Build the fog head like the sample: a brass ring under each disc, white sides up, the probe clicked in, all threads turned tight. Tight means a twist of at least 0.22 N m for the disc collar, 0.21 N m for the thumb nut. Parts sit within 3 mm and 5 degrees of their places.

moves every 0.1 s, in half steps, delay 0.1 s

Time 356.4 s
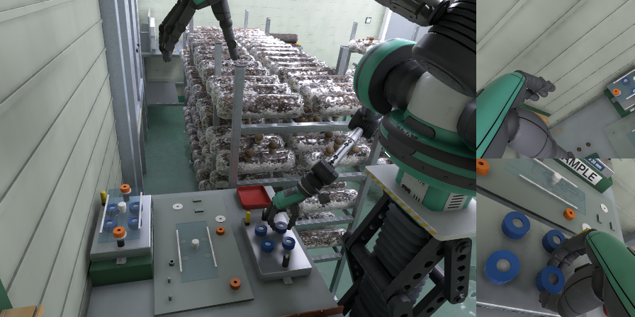C529 R544666446500600499405501532031t516523625i523569625m506569625r490542556l478542551e624609504 L486529396501600500597499522096t515512623i521394624m504394625r487393622l472396602e567510345

R500498502502618498500e508560354
R500498502500616498500e469548381
R500496500500592498500
R500496500500548498500e480516451
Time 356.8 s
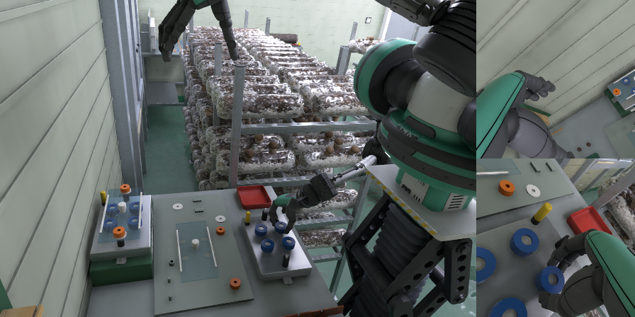C529 R545666446499600499449501586031t516522625i523568625m506569625r490542556l478542551e623618478 L486529396501600500597499522096t515512623i521394624m504394625r487393622l472396602e567510345

hold
hold
hold
R500498502502454498500t500508499i500497500m500497499
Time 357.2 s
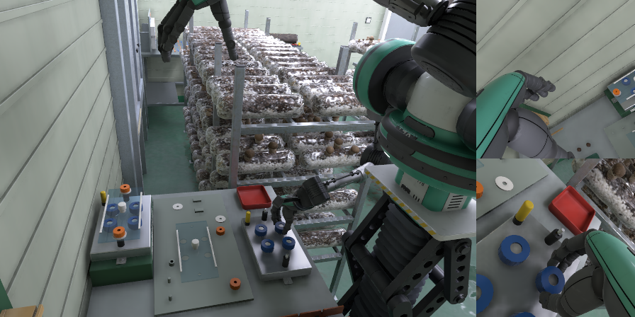C529 R545666446499600499460501592031t515522625i523568625m506569625r490542556l478542551e622619477 L486529396501600500597499522096t515512623i521394624m504394625r487393622l472396602e567510345

R498498502502408500500t499500500i500499500m500500501
R498498502500384500500t499499500i500501500m500501500e489450650
R500498500500382500500t500499500i500502500m500502500
R502500500500380500500t499499500i500503500m500503500e449416651
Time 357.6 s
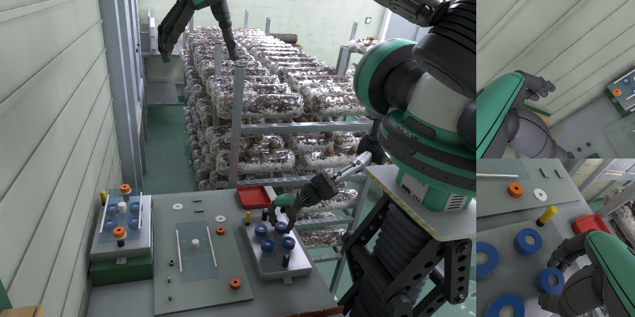C529 R544666446500600500410500543035t516519625i523569625m506569626r490542556l478542551e620610503 L486529396501600500597499522096t515512623i521394624m504394625r487393622l472396602e567510345

R502502498500380500500i500504500m500504500
R502500498500380500500t499497499m500504500
R504500497500382498500r500500501l500500501
R504500497500386498500t500499500i500501500r500500503l500498503
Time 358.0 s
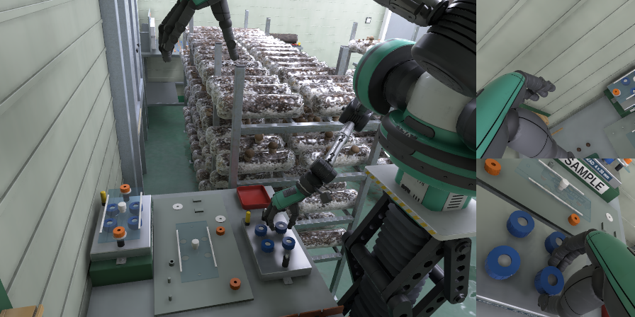C529 R544666446500600501408500461042t515517625i523573625m506574626r490542556l478542551e603589527 L486529396501600500597499522096t515512623i521394624m504394625r487393622l472396602e567510345

R504500499498392498500t500501500i500501500m500501500r500499504l500499503
R501500504498406500500r500497504l501498505
R497498506498424500500r500498506l500500503
R498498504498434500500t500501500i500501500l500500503
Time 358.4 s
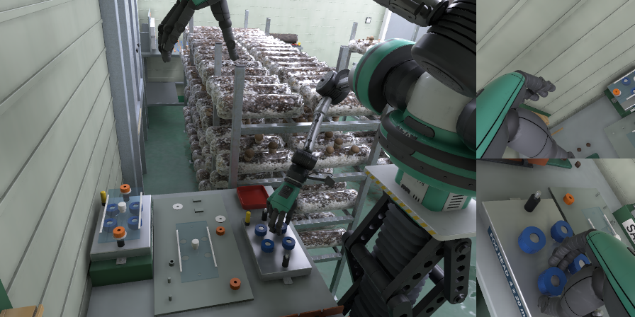C529 R544666446500600501447501415042t515518625i523574625m506575626r490540561l478540555e585574533 L485529396501600500597499522096t515512623i521394624m504394625r487393622l472396602e567510345

R498498502500436500500l500500502
R500500502500436500500r500500502
R500500500498434500500
R500498498498434500500l501500501
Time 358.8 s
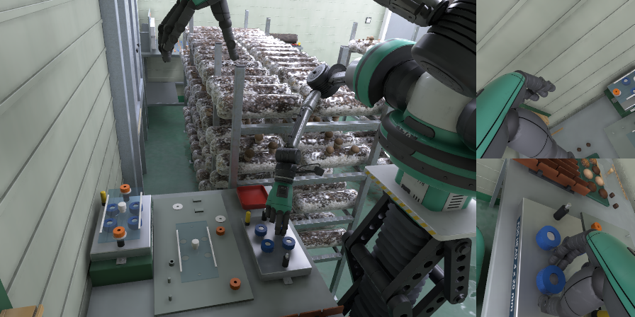C529 R544667447500600501496501400041t515518625i523575625m506575626r490540565l478540558e578573531 L486529396501600500597499522096t515512623i521394624m504394625r487393622l472396602e567510345

R500498498498420500500e469528474
R500498498500400500500
R500498498500388502500l500499501
R500500500500384502500
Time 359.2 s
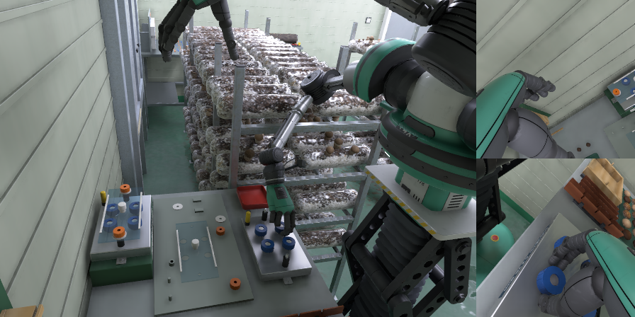C529 R544666446500600500550501413041t515518625i523575625m506575626r490540566l479540559e571581524 L486529396501600500597499522096t515512623i521394624m504394625r487393622l472396602e567510345

R500500500500382500500
R500498500502382500500
R500498502502412500500
R498500502502458500500
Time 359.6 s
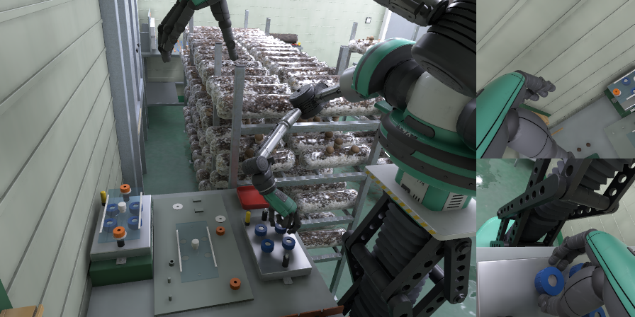C529 R544666446500600499598500483042t515518625i523575625m506575626r490540566l478539559e561588511 L485529396501600500597499522096t515512623i521394624m504394625r487393622l472396602e567510345

hold
R500500502
R500500502502500502500
hold
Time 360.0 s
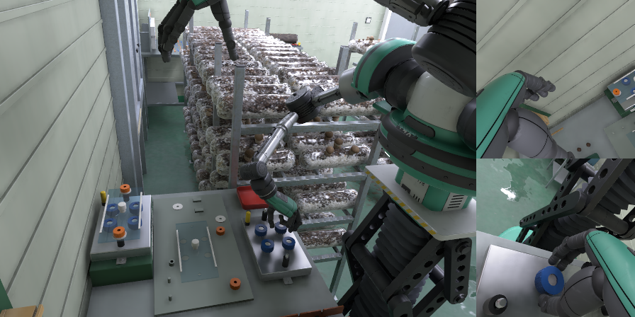C529 R544666446500600500599500487042t515518625i523575625m506575626r490540566l478539559e560589510 L486529396501600500597499522096t515512623i521394624m504394625r487393622l472396602e567510345

Rt500504500i500497500m500496500
R500500500500502500500t500506500i500492500m500495500
Ri500493500m500495500
R500500500500502500500t500501500m500495500
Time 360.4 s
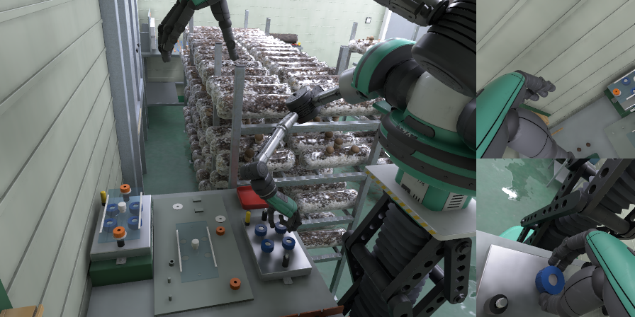C529 R544666446499600500599501487034t515521625i524570625m506570626r490540566l478539559e560588510 L485529396501600500597499522096t515512623i521394624m504394625r487393622l472396602e567510345

R500500500500504500500t500503500i500499500m500499500
Rt501509498i500497499m500497499r500501499l501500499
R500500500500512500500t501515497i499494499m500495498r500500497l501500497
R502500500500552500500e518484531
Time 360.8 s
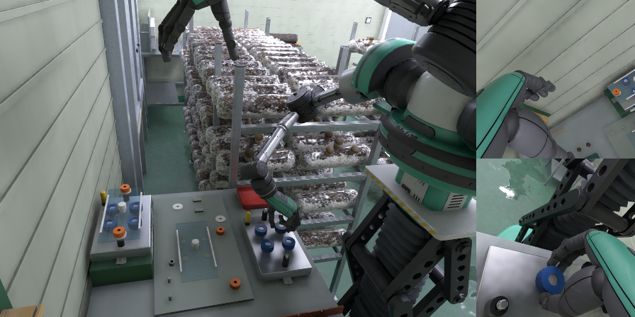C529 R544666446499600500599501484032t515522625i524570625m506569626r490540565l479539559e561588511 L486529396501600500597499522096t515512623i521394624m504394625r487393622l472396602e567510345

R502500498500592498500t501510498i499495499m500496498r500500497l501500497
R502500498500612498500t502510498r500500497l501500498
R502500500498616500500t502512497m500495498l500500498
R502500500498616500500t502514497i499494499r500500497l500500498
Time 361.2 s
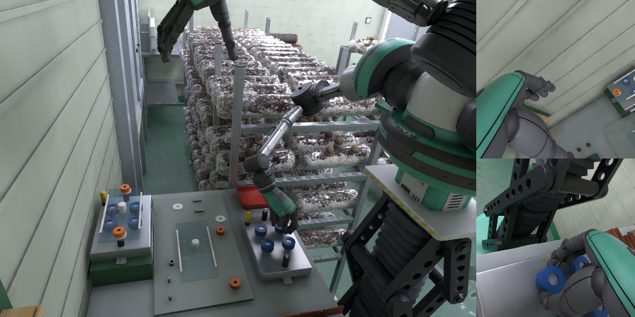C529 R544666446500600501562501421031t514523624i523569625m506569625r490540561l479539555e570582523 L485529396501600500597499522096t515512623i521394624m504394625r487393622l472396602e567510345

R502500500500612500500t503515496i499493498m500494498l500500498
R502500500500594500500r500501497l500501498
R502500500498576500500t503514497l500501498
R502500500498568500500
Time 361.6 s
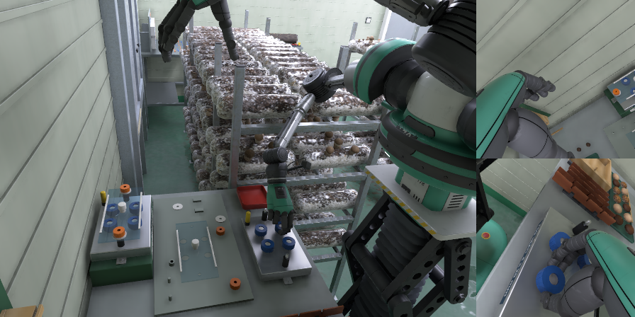C529 R544666446500600501498501400031t514523624i523569625m506569625r490540558l479540552e578573531 L485529396501600500597499522096t515512623i521394624m504394625r487393622l472396602e567510345

R502500500500564500500r499501499l500501499
R502498498500560500500
R502498498500558500500
R502500498500560500500t503514497r500501499l500501499
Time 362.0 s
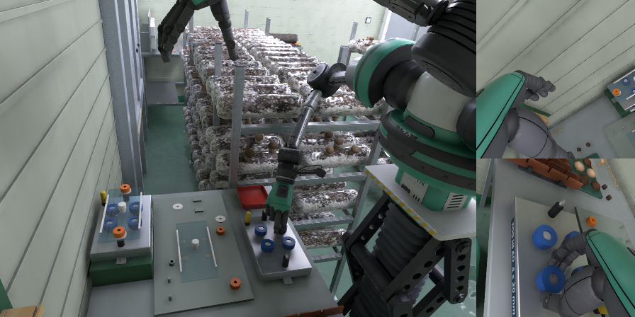C529 R544666446501600501460501408031t514523624i523569625m506569625r490541557l478541552e582572533 L485529396501600500597499522096t515512623i521394624m504394625r487393622l472396602e567510345

R502500498500572500500
R502498498502588500500
R500498500502600500500t504514497r500502499
R498498500502610502500
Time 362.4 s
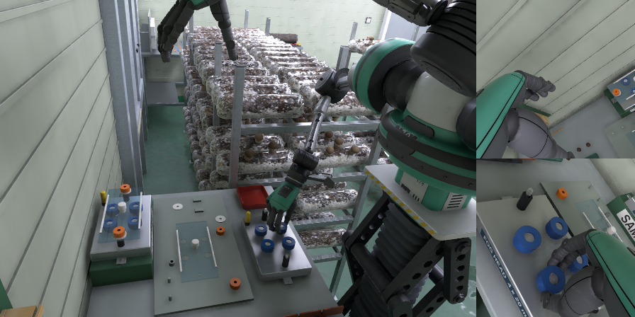C529 R544666446502600500413501450031t514523624i523569625m506569625r490542556l478542551e594583531 L485529396501600500597499522096t515512623i521394624m504394625r487393622l472396602e567510345

R498498500502616502500
R498496502502618500500
R498496502502618500500
R498498500502618500500e554596362
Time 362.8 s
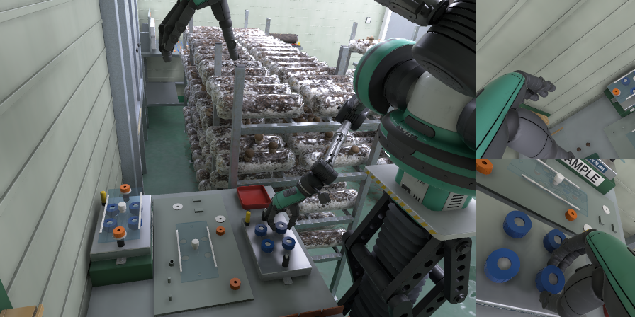C529 R544666446501600499402501520031t516523624i523569625m506569625r490543555l478542551e613606511 L486529396501600500597499522096t515512623i521394624m504394625r487393622l472396602e567510345

R498496500502618498500
R500496502502618498500
R500496500502596498500
R500496500502552498500e494518435
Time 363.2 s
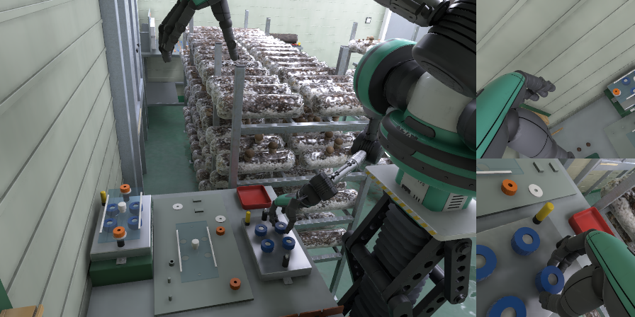C529 R545666446500600499454501589031t516522624i523569625m506568625r490543555l478542551e619618483 L486529396501600500597499522096t515512623i521394624m504394625r487393622l472396602e567510345

hold
hold
Rt502514497i500494499m500496499
R498496500500480500500t501508499i500497500m500498500
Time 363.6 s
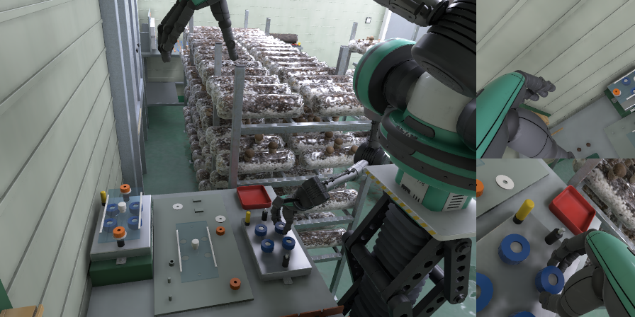C529 R545666446500600499460501592031t516522624i524569625m506568625r490543555l478542551e618619481 L486529396501600500597499522096t515512623i521394624m504394625r487393622l472396602e567510345

R498496500500436502500t500501500i500499500m500499500
R498498502500400502500t500499500i500501500m500501500e492456626
R498498500500384500500t500499500i500502500m500502500
R500500500500382500500t499499500i500503500m500503500e458420644
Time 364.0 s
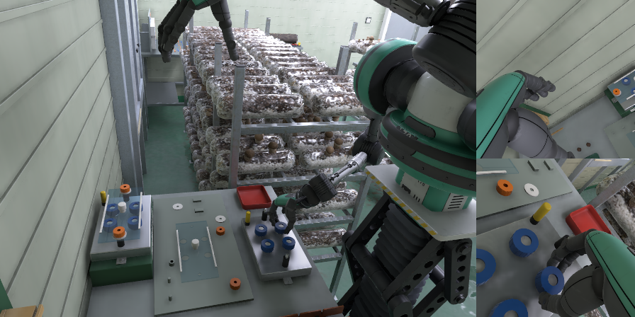C529 R544666446500600500415500553035t516520625i524570625m506570625r490543555l478542551e616611502 L486529396501600500597499522096t515512623i521394624m504394625r487393622l472396602e567510345

R502500498500382500500t499498500i500503500m500503500
R502500498500382502500m500503500
R502500498500382500500e409382599
R504500499498386500500i500501500m500502500r500498504l500498504
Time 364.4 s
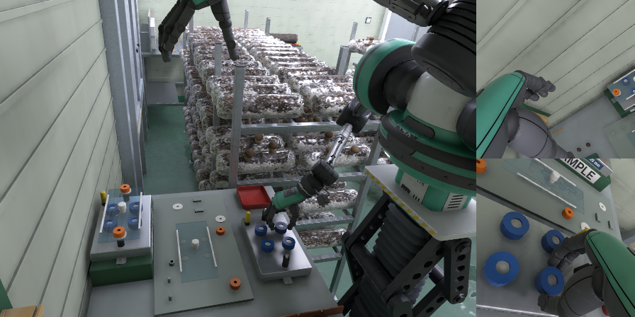C529 R544666446500600501404500472040t515518625i524573625m506573625r490543555l478542551e602591526 L486529396501600500597499522096t515512623i521394624m504394625r487393622l472396602e567510345

R504500500498392500500i500501500l500499503
R502500500498400500500i500501500m500502500r500498507l501498506
R498498502498416500500t500501500i500501500r500500504l500500503
R498498502498430500500r500500504l500500503
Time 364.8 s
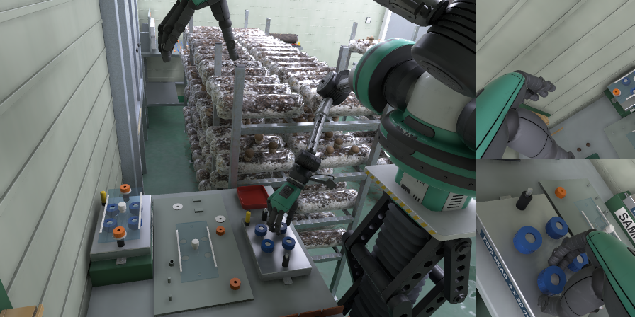C529 R544667446500600501440501420041t515518625i524574625m506574625r490541561l478540556e585574533 L485529396501600500597499522096t515512623i521394624m504394625r487393622l472396602e567510345

R500500502500438500500r500500502l500500502
R498500502500438500500r500500502
R498498500500438500500r500500502
R500498498498436500500l501500501
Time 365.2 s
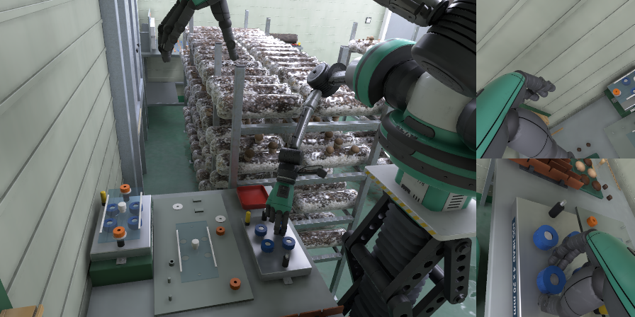C529 R544666447500600502486502401041t515519625i524574625m506575625r490541565l478540558e578571531 L486529396501600500597499522096t515512623i521394624m504394625r487393622l472396602e567510345

R502498498498434500500r500499501
R502500498498420500500r500499501
R500498496500400500500l500499501e459542461
R500498498500386502500
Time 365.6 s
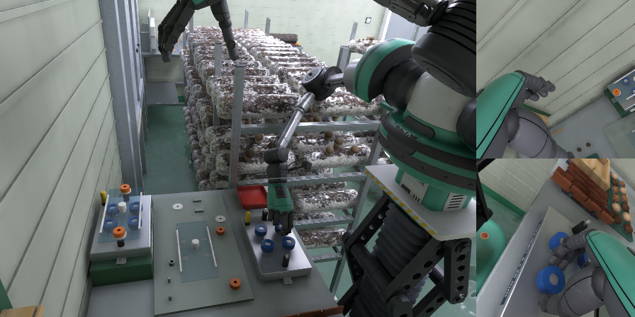C529 R544667446500600501533501406041t515519625i524574625m506575625r490540566l479540559e572578526 L486529396501600500597499522096t515512623i521394624m504394625r487393622l472396602e567510345

R500498500500382502500
R500500500500384500500
R500500500502384500500
R498500500502416500500e456518448
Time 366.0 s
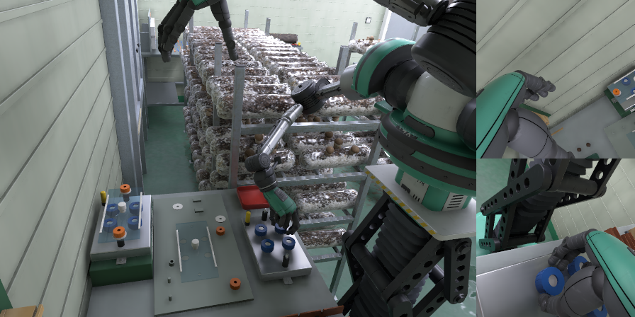C529 R544666446500600499596500470041t515519625i524574625m506575625r490540566l479539560e561586514 L485529396501600500597499522096t515512623i521394624m504394625r487393622l472396602e567510345

R498500500502462500500
R500500502
hold
hold
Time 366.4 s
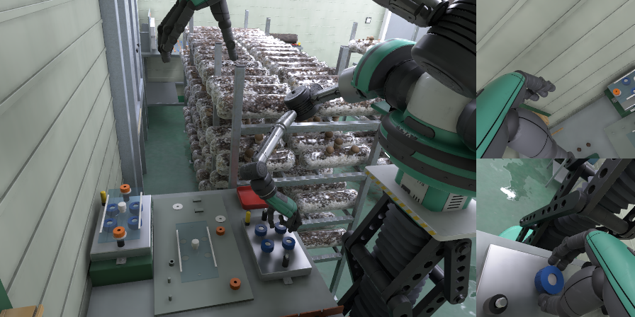C529 R544666446500600500599500487041t515519625i524574625m506575625r490540566l479539560e558587511 L485529396501600500597499522096t515512623i521394624m504394625r487393622l472396602e567510345

hold
Rt500505500i500496500m500496500
Rt500506500i500495500m500495500
R500500500500502500500t499506500i500495500
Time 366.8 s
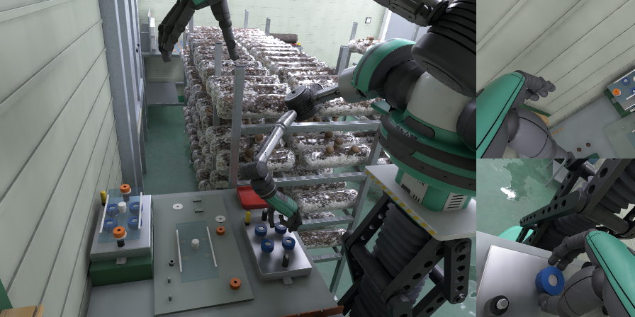C529 R544666446500600500599500487035t516521625i524571625m506572625r490540566l479539560e559587511 L485529396501600500597499522096t515512623i521394624m504394625r487393622l472396602e567510345

R500500500500504500500t499500499i500495500m500495500
Ri500499500m500495500
R502500500500510500500t500507498i499498499m500498499r500500499
R500500498500548500500t501515498i499496499m500497499r500500497l501501498
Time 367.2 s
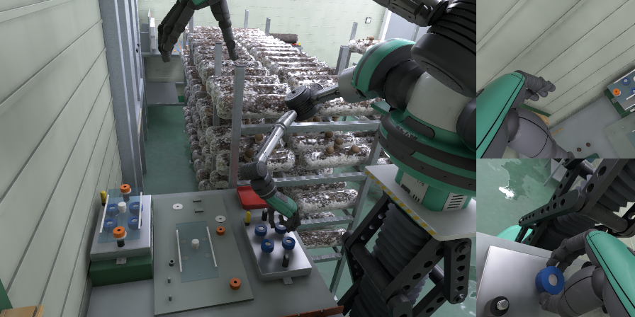C529 R544666446500600500599500484033t515521624i524569626m506569626r490540566l479539560e559586511 L486529396501600500597499522096t515512623i521394624m504394625r487393622l472396602e567510345

R500500498500588500500
R502500500500610500500t502513498m500497499r500500497l501500497
R502500500500616500500t502513497i499494498m500496498r500500497l500500497
R502500498500616500500t502514497m500495498r500500497
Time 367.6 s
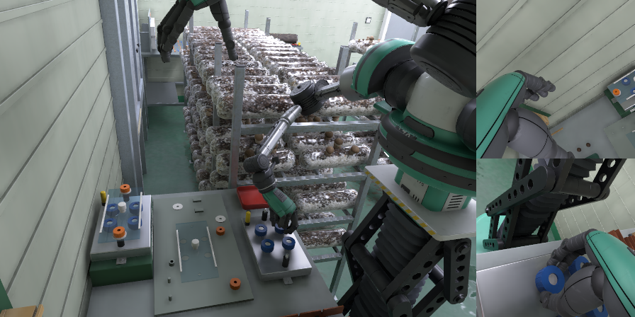C529 R544666446500600501571501430031t515524625i524570625m506569625r490540563l479539557e569581523 L485529396501600500597499522096t515512623i521394624m504394625r487393622l472396602e567510345

R502500498498612500500t502516496i499493498m500494498r500500497l500500498
R502500500498598500500r500500497l500501498
R500500500498580500500t503516496l500501498
R502500498500570500500t504515497r500501497l500501498
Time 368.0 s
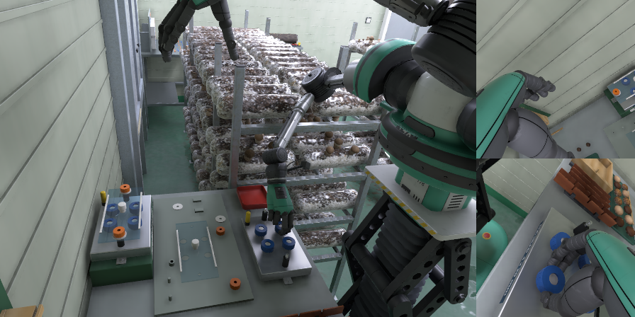C529 R544667446500600501505501400030t514524624i524569625m506569625r490540559l479540554e577573531 L486529396501600500597499522096t515512623i521394624m504394625r487393622l472396602e567510345

R502498498500566500500e527492513
R502498498498562500500l500501498
R502500498498560500500r499501499
R502498498500562500500
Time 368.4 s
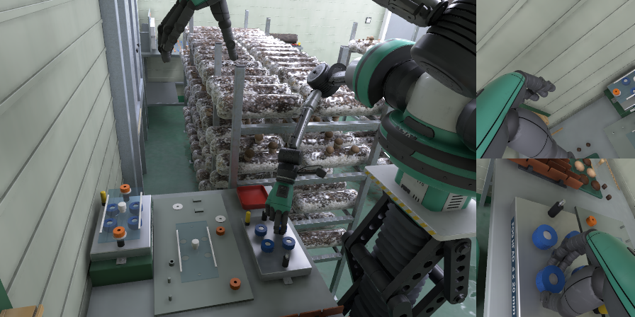C529 R544667446500600500460500408030t515524625i524569625m506569625r490541557l478541552e582572533 L485529396501600500597499522096t515512623i521394624m504394625r487393622l472396602e567511345

R502500498502576498500
R500500498500592500500i499492499r500502499e574568485
R500498498500606500500
R498498500502614500500
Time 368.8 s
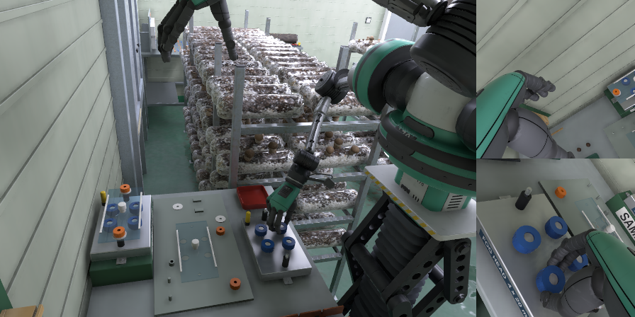C529 R544667446501600499412501453030t514524625i524569625m506569625r490543556l478542551e596584530 L485529396501600500597499522096t515512623i521394624m504394625r487393622l472396602e567510345

R498498502502618500500
R498498502502618500500e588614390
R498498502502618498500
R498498500502618498500e548590359
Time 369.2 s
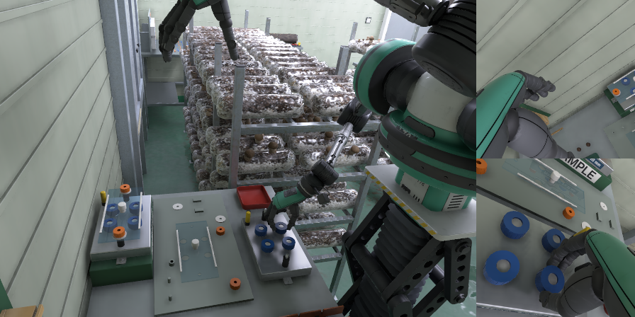C529 R544667446500600499403501524030t516523625i524569626m506569625r490543556l478542551e614607510 L486529396501600500597499522096t515512623i521394624m504394625r487393622l472396602e567510345

R498496502502618498500
R500496502502616498500
R500496500502588498500
R502496500502544498500t505517496
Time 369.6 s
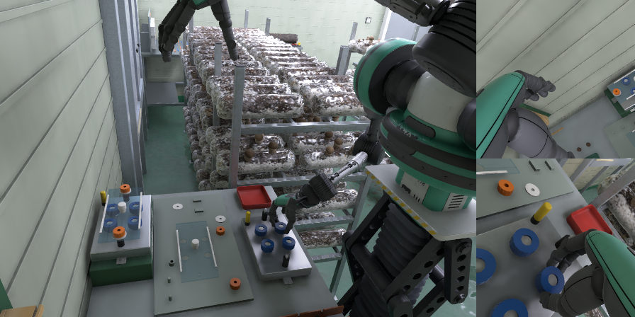C529 R544666446499600499455501589031t513523625i524568625m506569625r490543556l478542551e619618482 L486529396501600500597499522096t515512623i521394624m504394625r487393622l472396602e567510345

hold
R502500502500500500500
Rt508517496i498494498
hold
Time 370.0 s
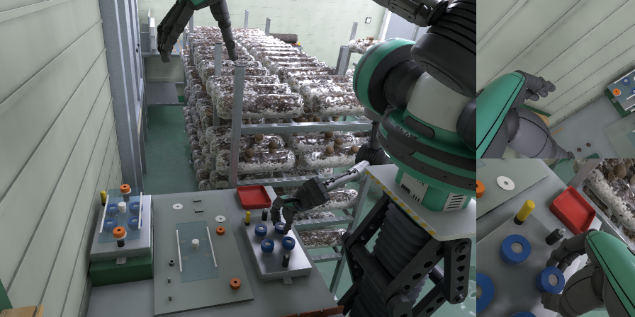C529 R544666446499600499459500591031t513523625i524568625m507569625r490543556l478542551e619619480 L485529396501600500597499522096t515512623i521394624m504394625r487393622l472396602e567510345

hold
hold
Rt508516496
R500498502500498500500t504508498i499497499m500498499
